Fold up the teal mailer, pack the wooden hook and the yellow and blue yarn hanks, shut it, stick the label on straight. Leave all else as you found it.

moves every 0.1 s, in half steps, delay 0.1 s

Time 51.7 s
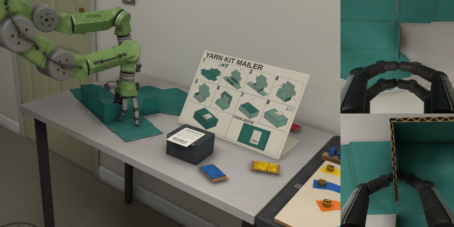C523 R459657600491600496446499584000t519492644i518506646m482573647r482423645e413591547 L463636673522597514446500584000t518508630i518495630m482494630r482507629e383570627

L522554513
Rt500503499 L506560502504500496500
Rt499505498 L496554498m500503499
Rt499508497 L496542498
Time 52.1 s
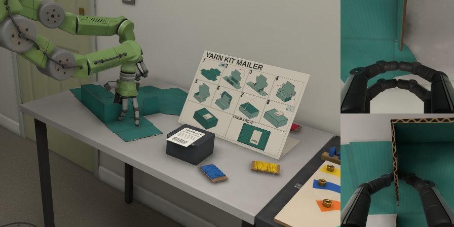C523 R459657600491600495446499584000t519493646i518507647m482574647r482424646e413590547 L469645677528594518446500584000t518508630i518495630m482494630r482507629e387568629

Rt499511496 L500522500m500503498
Rt499513495
Rt499515495
hold
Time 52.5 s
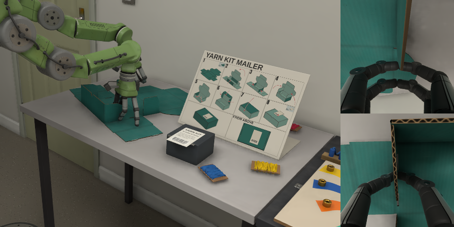C523 R459657600491600495446499584000t518493646i518506647m482574647r482424645e413590547 L468650676529594519446500584000t518508630i518495630m482494630r482507629e386569629

hold
Rt501502498
Rt501503496 L502504502
Rt501505494 L502506502
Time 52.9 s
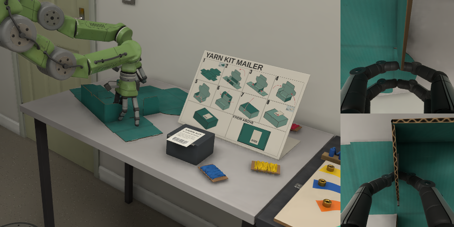C523 R460657600491599495446500584000t518494647i518507647m482575647r482425646e414590547 L468650676529594519446500584000t518508630i518495630m482494630r482507629e386570629

Rt500508493
Rt500511494
Rt499514495
hold
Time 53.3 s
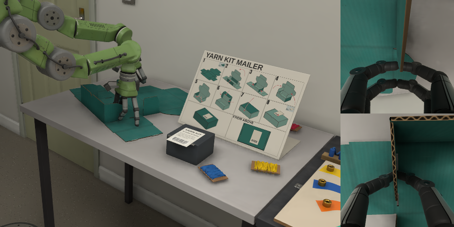C523 R459657600491600496446499584000t519492644i518506646m482574647r482423645e413591547 L468651676529594519446500584000t518508630i518495630m482494630r482507629e386570629

L498502498
L490502494
L484496490500500498500t500499500
L484484490502500496500m500502499
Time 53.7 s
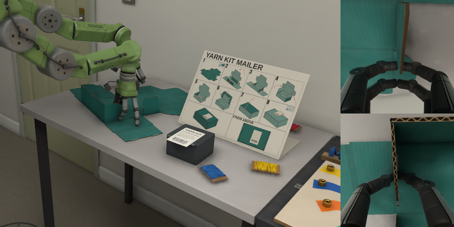C523 R459657600491600495446499584000t518493645i518506647m482574647r482424645e413590547 L466650675529594519446500584000t518508630i518495630m482494630r482507629e384572628

L484476490504500494500m500503499
L480474487504500494500t500494496i500509494m500511494r500490495
L474472483504500492500t500489492i500517488m500519487r500483489
L467472479506500492500t500486490i500520485m500522484r500480486
